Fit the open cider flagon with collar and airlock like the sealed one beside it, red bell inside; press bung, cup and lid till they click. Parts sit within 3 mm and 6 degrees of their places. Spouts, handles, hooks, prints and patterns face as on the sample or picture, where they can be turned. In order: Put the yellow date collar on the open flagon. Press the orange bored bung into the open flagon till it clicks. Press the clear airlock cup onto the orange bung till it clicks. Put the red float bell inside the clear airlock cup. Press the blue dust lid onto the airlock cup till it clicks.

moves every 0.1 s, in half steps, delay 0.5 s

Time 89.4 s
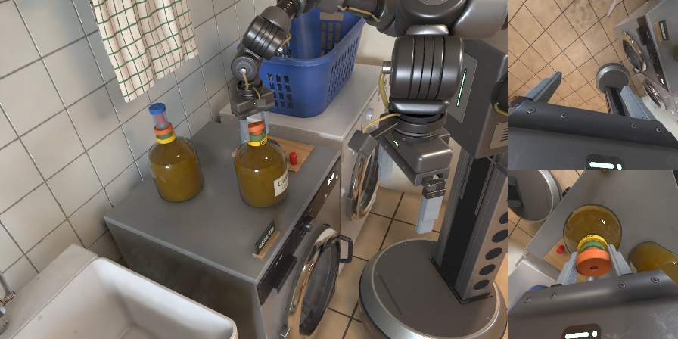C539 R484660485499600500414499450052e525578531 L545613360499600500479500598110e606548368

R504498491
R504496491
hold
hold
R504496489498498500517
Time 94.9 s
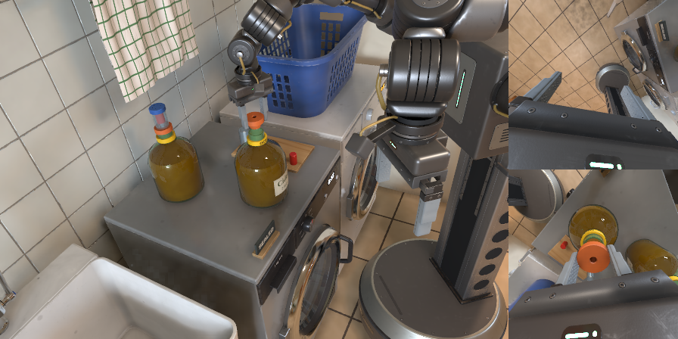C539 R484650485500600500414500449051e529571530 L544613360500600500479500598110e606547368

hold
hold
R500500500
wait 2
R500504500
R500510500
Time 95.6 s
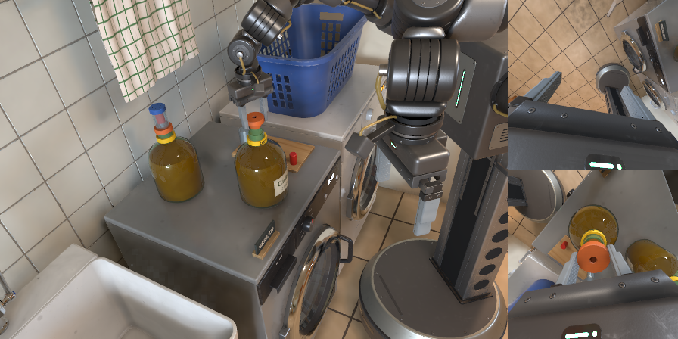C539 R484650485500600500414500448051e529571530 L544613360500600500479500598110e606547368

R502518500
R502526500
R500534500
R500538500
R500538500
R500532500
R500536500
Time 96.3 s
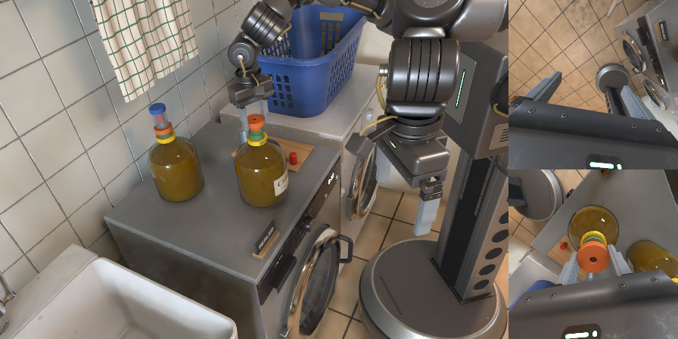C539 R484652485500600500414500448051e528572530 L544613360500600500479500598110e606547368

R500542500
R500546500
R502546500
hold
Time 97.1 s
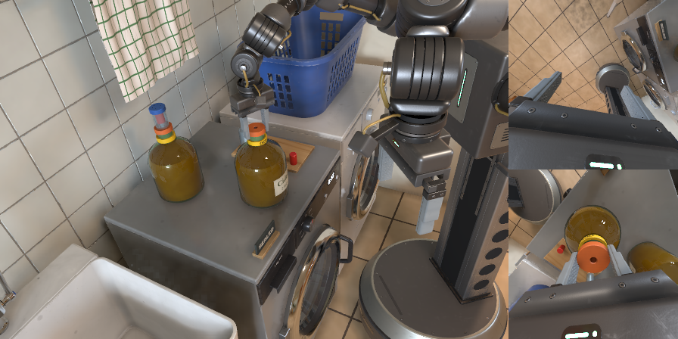C539 R484658485499600499414499449052e525576532 L545613360499600500479500598110e606547368

R502498500
R502496500
hold
hold
R502496500502500498517
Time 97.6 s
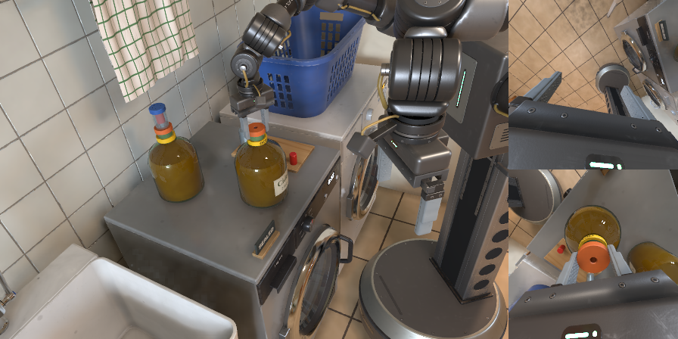C539 R484658485499600499414499449051e526576532 L544613360500600500479500598110e606548368

hold
hold
hold
R500500502
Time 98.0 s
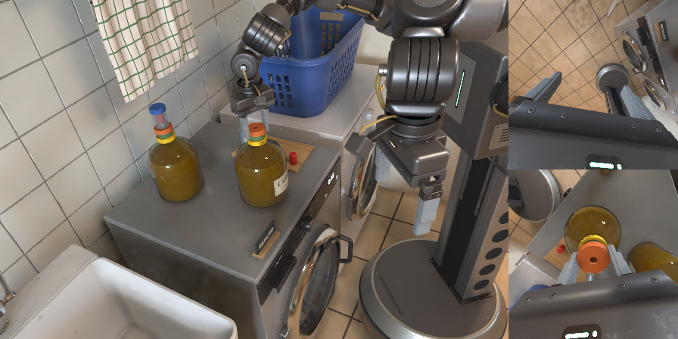C539 R484658485499600499414499449051e526576532 L544613360500600500479500598110e606548368

hold
hold
hold
hold
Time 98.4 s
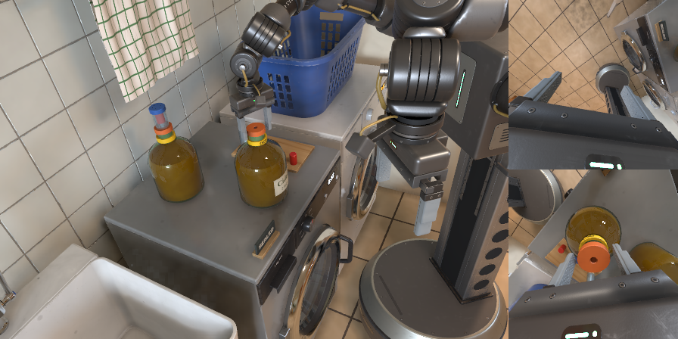C539 R484658484500600500414500449068e526576531 L544613360500600500479500598110e606547368

R500494500
R500488500
R500476500
R501470504500502500500
R495476524500516500500
R488490548500532500497
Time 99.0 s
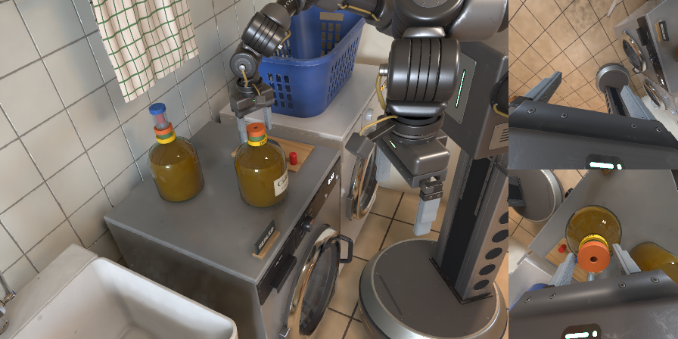C539 R484658485500600500414500449068e526575531 L544613360500600500479500598110e606547368

R480514570500550500500
R479536580500564500500
R477550585500580500500
R477554585500590500495e480532570 L500500500
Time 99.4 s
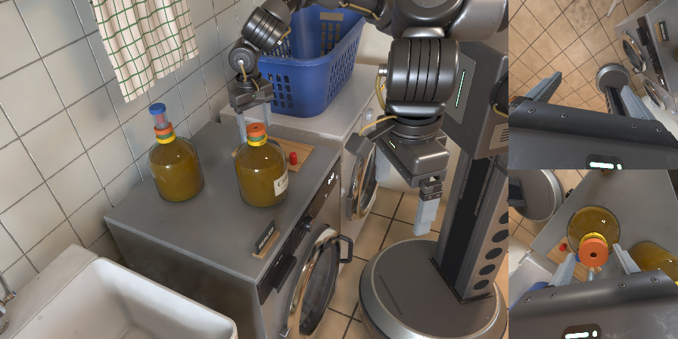C539 R484654485500600500414500449068e527573531 L544613360500600500479500598110e606547368

R479556582502596500500
R481554580500598500500
R480556576500598500500
R479560582500598500500
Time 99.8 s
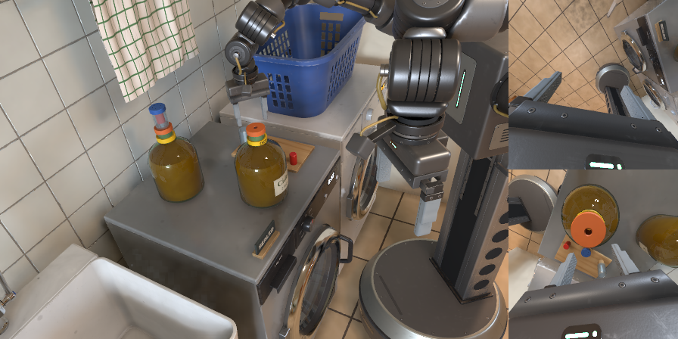C539 R481655497500600500402500479065e524575541 L544613360500600500479500598110e606547368

R479560580500592500500
R479560580500586502500
R482552569502568502500
R486544558502550500500
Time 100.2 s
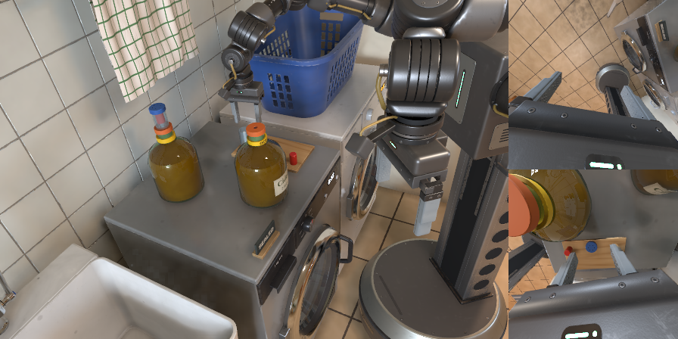C539 R476668516500600500414500551060e520586559 L544613360500600500479500598110e606548368

R490530539500530500500
R495520524500516500500
R496508511
R499502504500502500500
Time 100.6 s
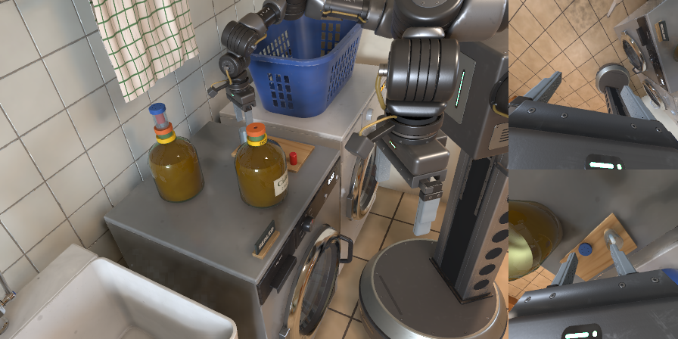C539 R471680532500600500461500592060e518597570 L544613360500600500479500598110e606548368

hold
hold
R500504500
R500510502
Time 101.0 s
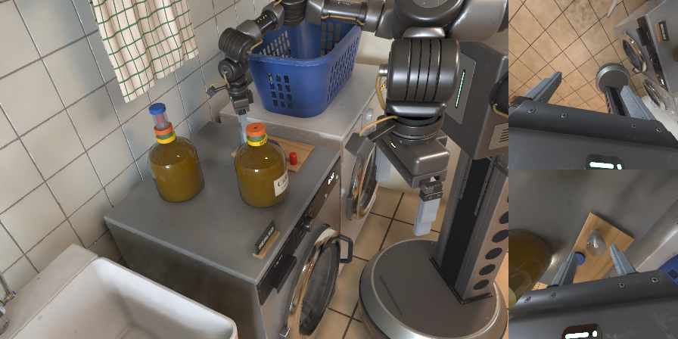C539 R470686539500600500480500598060e518600573 L544613360500600500479500598110e606548368

R500520502
R500528502
R500532502
R500530502
R500524502
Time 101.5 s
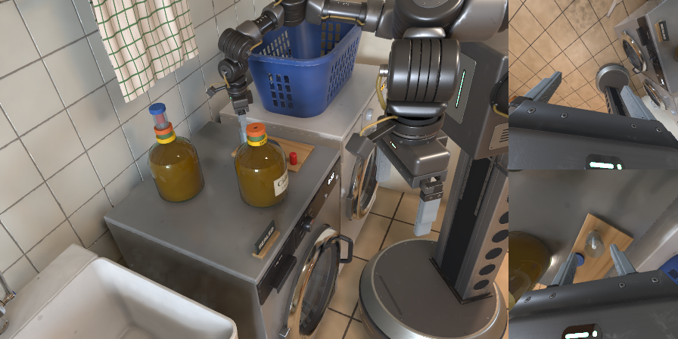C539 R469686540500600500481500598060e518601573 L544613360500600500479500598110e606548368

R500516500
hold
hold
hold
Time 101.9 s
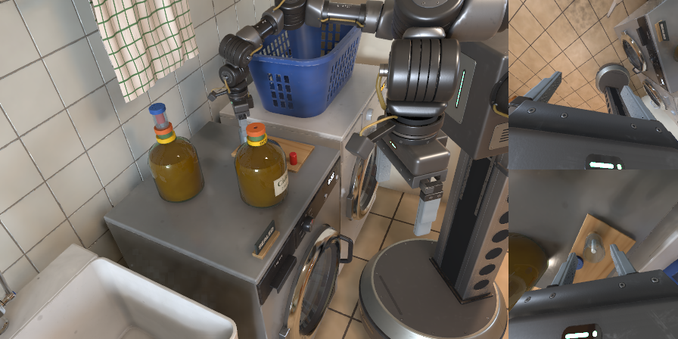C539 R469692540500600500481500598060e517605573 L544613360500600500479500598110e606548368

R500500500500500500467
hold
hold
hold
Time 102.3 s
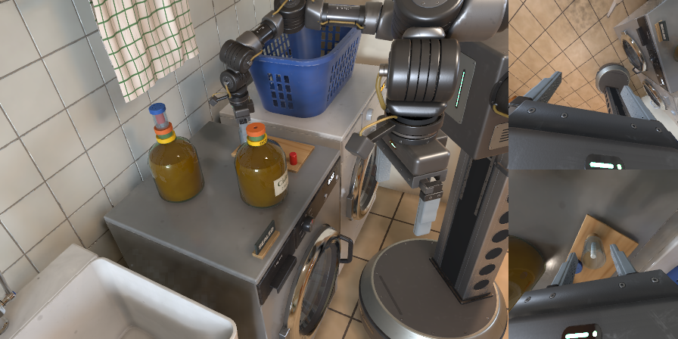C539 R469695540500600500481500598060e517606573 L544613360500600500479500598110e606548368

hold
hold
hold
hold
R500492500
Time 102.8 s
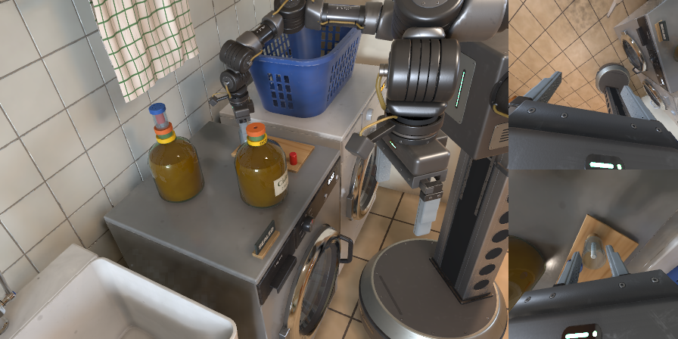C539 R469695540500600500481500598040e517606573 L544613360500600500479500598110e606548368

R500482500
R500460500
R502438500e509456502
R502408498e513432495
R503388493e520414488
R504374483e525402474
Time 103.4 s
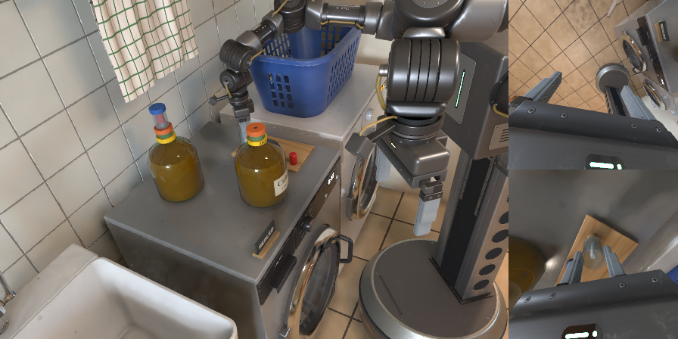C539 R469694540500600500481500598039e517606573 L544613360500600500479500598110e606548368

R508370472e526406462
R511370459e532406448
R516376443e535408435
R520388424e534420423
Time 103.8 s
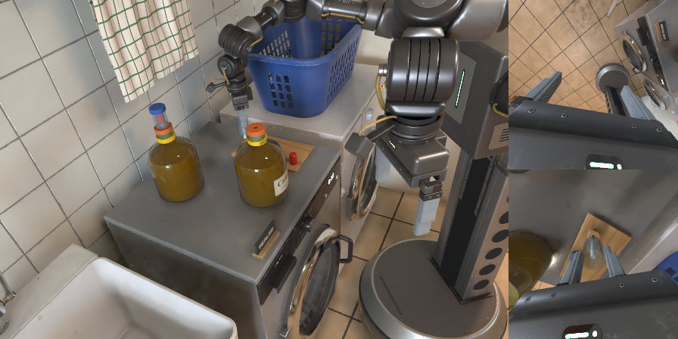C539 R469680540500600500481500598039e518597573 L544613360500600500479500598110e606547368

R525404407e534434413
R528426392e531452407
R529444379e528468402
R531468377500500500500
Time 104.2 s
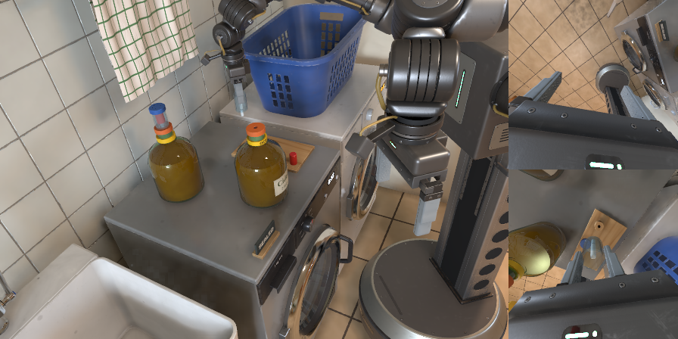C539 R472651532500600500481500598039e526573563 L544613360500600500479500598110e606548368

R532486383e520494414
R527498400e517498429
R522504422
R515506446
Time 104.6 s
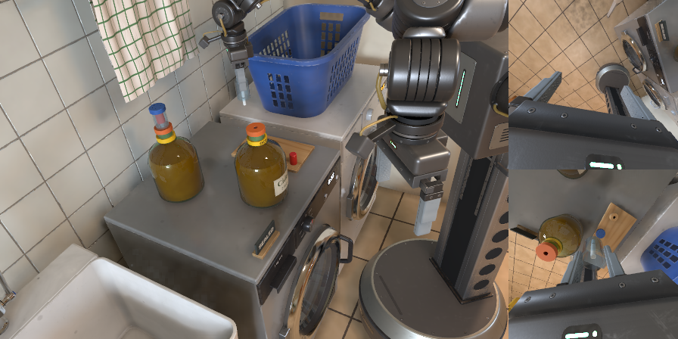C539 R476636514500600500481500598039e531564549 L544613360500600500479500598110e606547368

R507508468
R503504485
hold
hold
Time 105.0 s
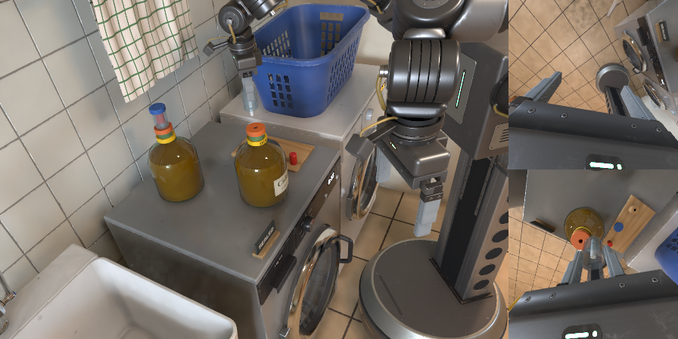C539 R482633491500600501481500598039e535562531 L544613360500600500479500598110e606548368

hold
hold
R500504500
R498510500
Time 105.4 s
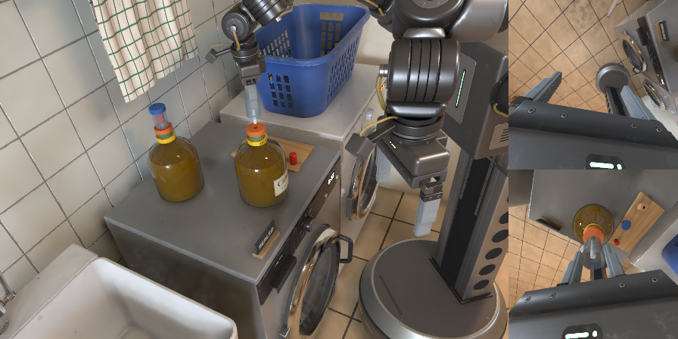C539 R484634485500600500481500598039e536563525 L544613360500600500479500598110e606547368

R498520502
R500528502
R500538502
R500542500
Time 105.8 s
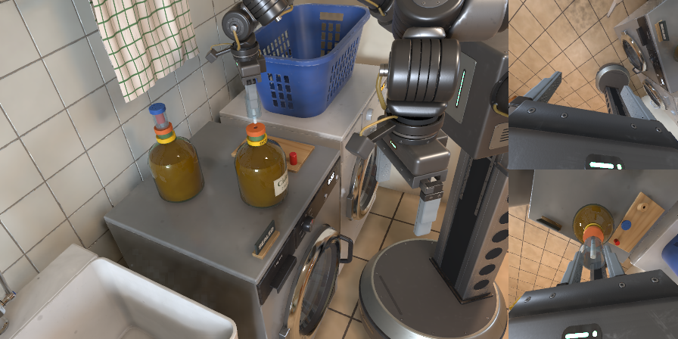C539 R484634485500600500481500598039e536563525 L544613360500600500479500598110e606547368

R500540500
R500536500
R502532500
R502538500
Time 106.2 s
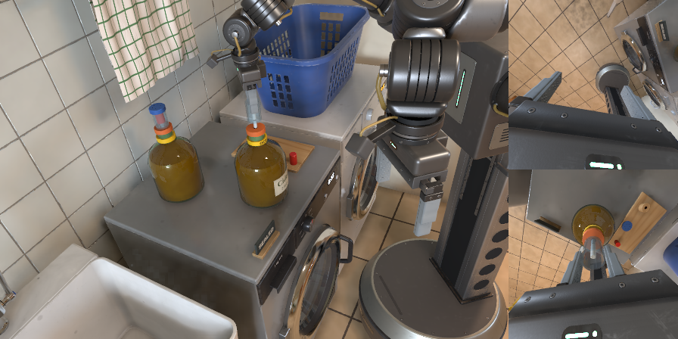C539 R484640485500600500481500598039e533566527 L544613360500600500479500598110e606547368

R502542500
R502544500
hold
hold
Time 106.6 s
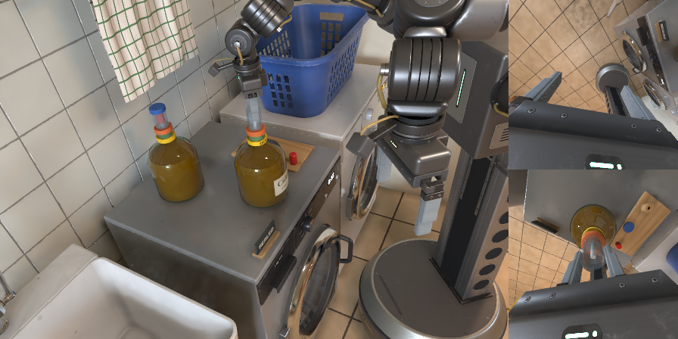C539 R484644485500600500481500598039e531568528 L544613360500600500479500598110e606547368

R500526500
R500514500
R500504500
R502498500
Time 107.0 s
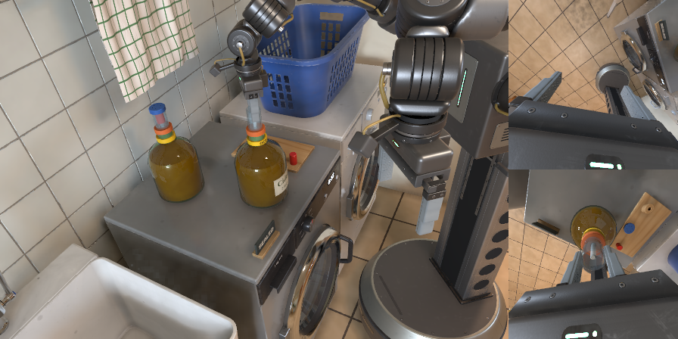C539 R484644485498600500482500598039e531568529 L545613360499600500479500598110e606547367

R502496500
hold
hold
R502496500502500498516
hold
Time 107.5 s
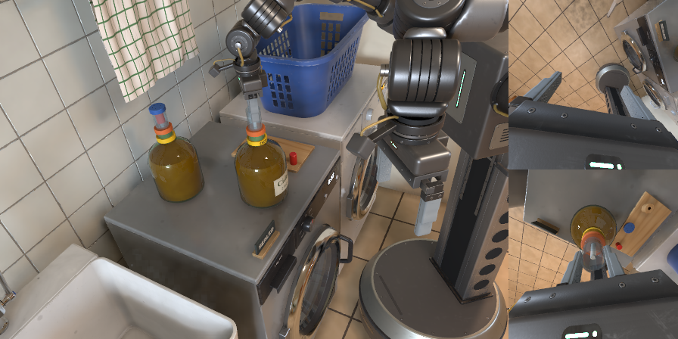C539 R484644485499600500481500598039e531568529 L544613360500600500479500598110e606548368

hold
hold
R500500502500500500500
hold
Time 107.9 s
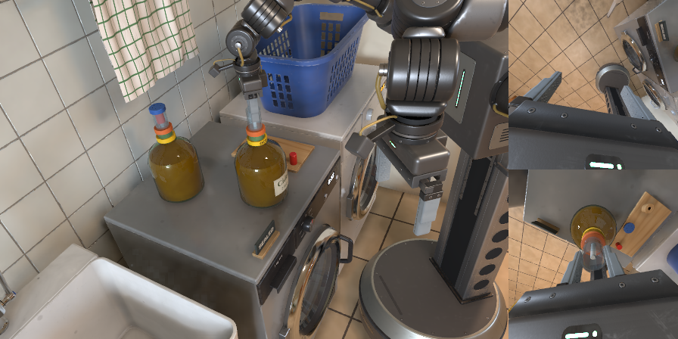C539 R484644485499600500481500598039e531568529 L544613360500600500479500598110e606547368

hold
R500500500
hold
hold
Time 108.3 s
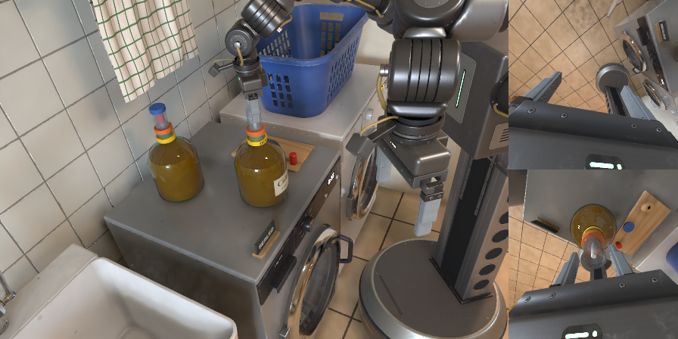C539 R484644485500600500481500598055e532568528 L544613360500600500479500598110e606547368

R500496500
R500488500
R500478500
R504472501
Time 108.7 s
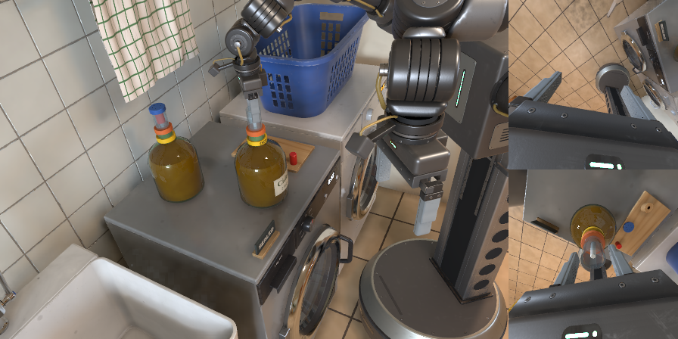C539 R484644485500600500481500598055e532568528 L544613360500600500479500598110e606547368

R525482503
R546500506500502500497
R563530515
R571554526
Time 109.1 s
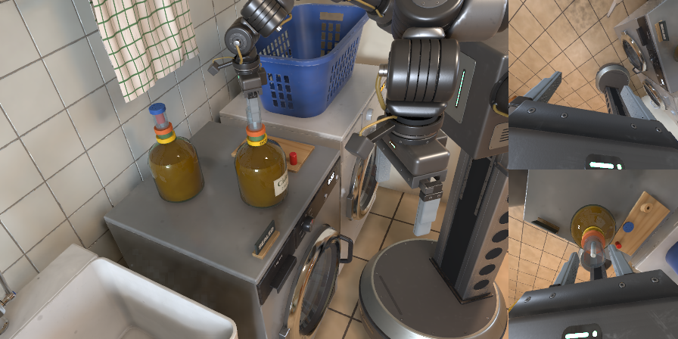C539 R484641485500600500481500598055e532567527 L544613360500600500479500598110e606547368

R572578538500504498497
R564588548500506498493e472534578
R553598556
R546602562500504500500
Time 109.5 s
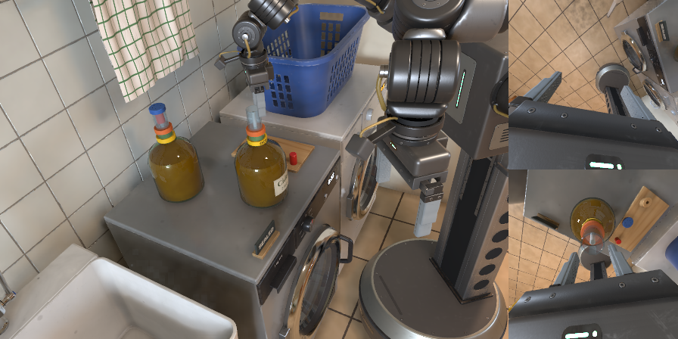C539 R490640485500600500482500598053e533564531 L544613359500600500479500598110e606547368

R533606567500506500500
R521606569
R511606567500504498500
R504600558500504500500e482560541
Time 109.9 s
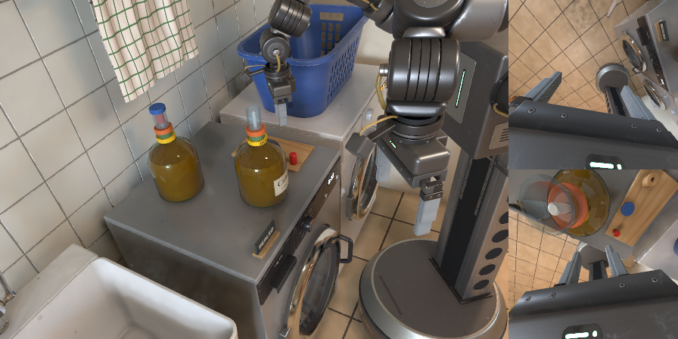C539 R504656494500600500485500599045e528568547 L544613360500600500479500598110e606547368

R501586543
R500568527500502500500
R497546513
R497528507
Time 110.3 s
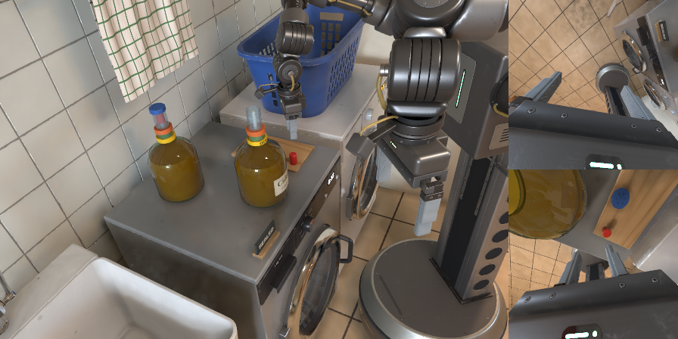C539 R510678507500600500487500599045e522580560 L544613360500600500479500598110e606548368

R500512502
R502504500
hold
hold
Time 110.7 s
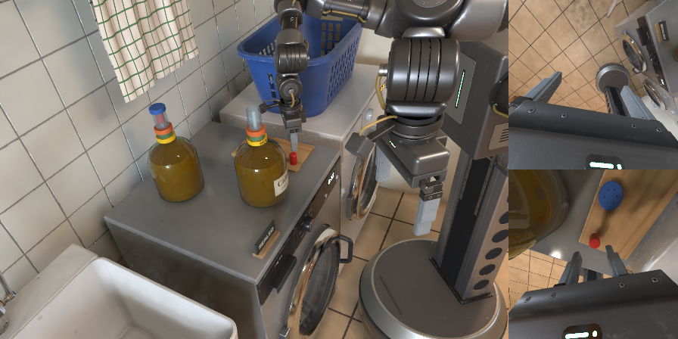C539 R510694515500600500490500599045e519592567 L544613360500600500479500598110e606548368

hold
R500504500
R500508500
R500514500
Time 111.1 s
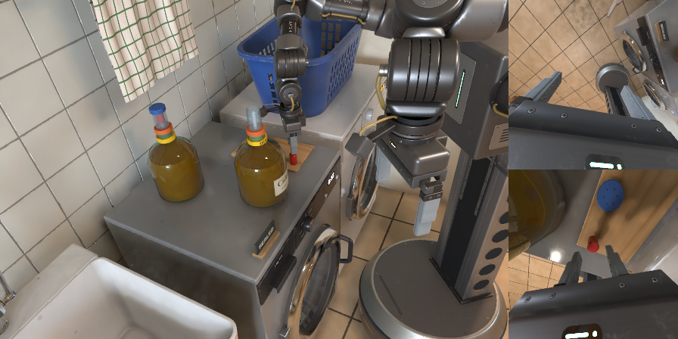C539 R510697515500600500490500599045e518595567 L544613360500600500479500598110e606548368

R498518500
R498522500
R498522500
R500518500
R500510500
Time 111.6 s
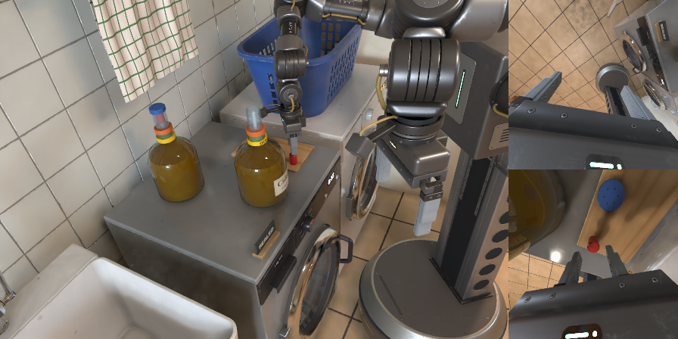C539 R510698515500600500490500599045e517596567 L544613360500600500479500598110e606548368

R500504500
hold
hold
R502500500500500500474
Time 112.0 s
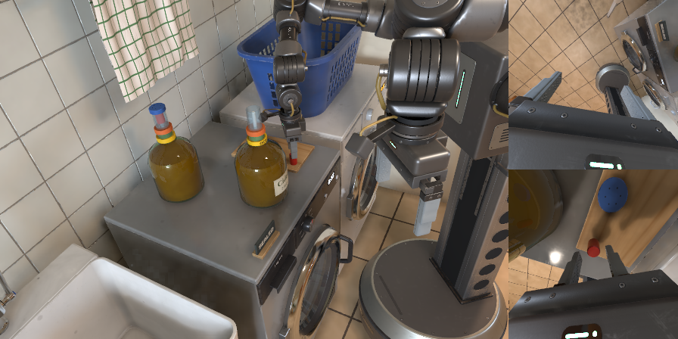C539 R509702515500600500490500599045e517599566 L544613360500600500479500598110e606548368

hold
hold
hold
hold
hold
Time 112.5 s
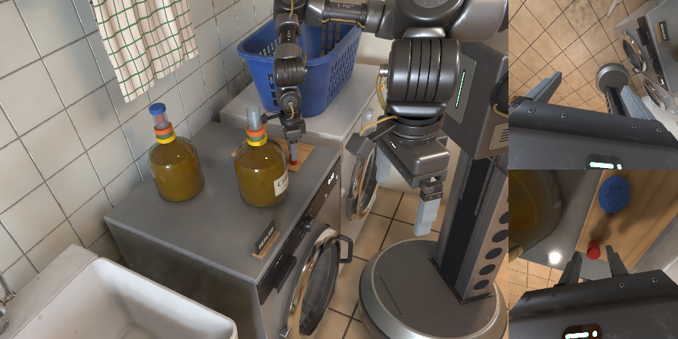C539 R509703515500600500490500599045e516600566 L544613360500600500479500598110e606548368

hold
R500500500500500500492
hold
hold
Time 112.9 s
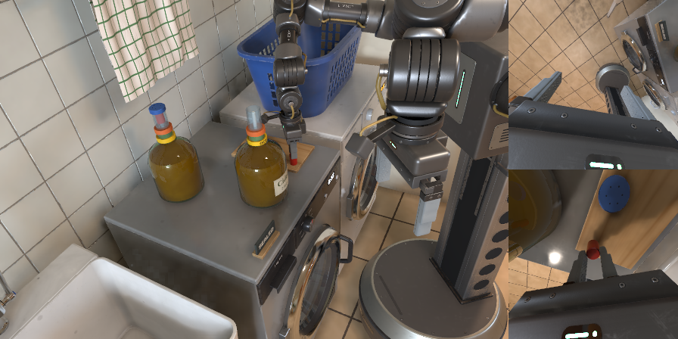C539 R509703515500600500490500599024e516600566 L544613360500600500479500598110e606548368

hold
hold
R500500502500500500504
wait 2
R500500500
hold
R500492500
R500482500
R500460500
R500438498e513452503
R497410497e520432508
R497388495e528420508
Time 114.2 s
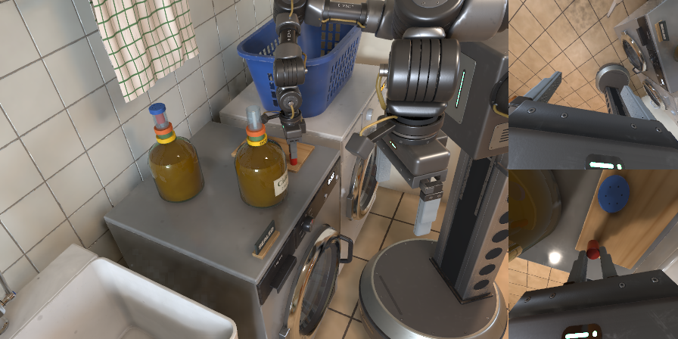C539 R509703515500600500490500599024e516600566 L544613360500600500479500598110e606548368

R494372493e535414509
R492364490e539414502
R486360485e540416493
R483366477e541422481
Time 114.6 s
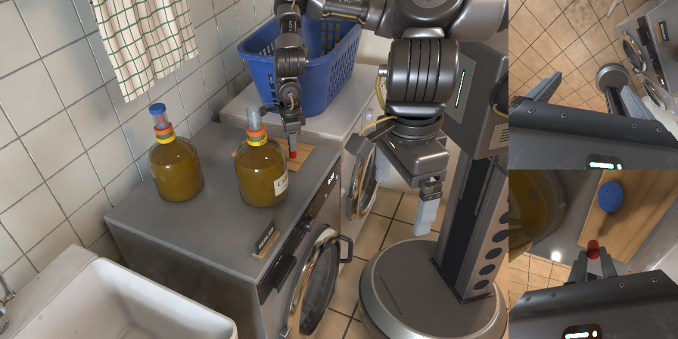C539 R509691515500600500490500599024e519591567 L544613360500600500479500598110e606548368

R475366469
R469370462e545422445
R460382449e546426420
R450394439e541442397
